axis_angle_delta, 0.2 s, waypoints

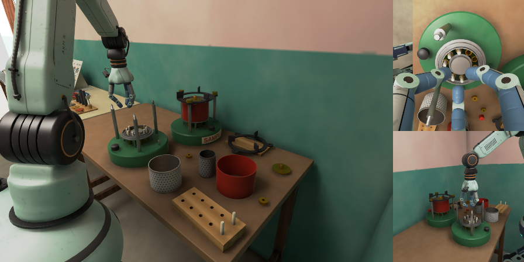R 377 192 226, 1 0 -100, 84 -54 1, 23, tips 0 -20 146, 17 10 146, -17 10 146. Base. Camera -246 -485 506, 79 44 -43, 48 -88 -2

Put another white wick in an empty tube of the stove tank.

position: -1.3 -2.9 3.6; rotation: -0.33 0.64 -0.70 0.8; gripper: 2.4; thumb: 0.0 0.0 0.0; index: 0.0 0.0 0.0; middle: -0.1 0.1 0.0
base: 0.0 0.0 0.0
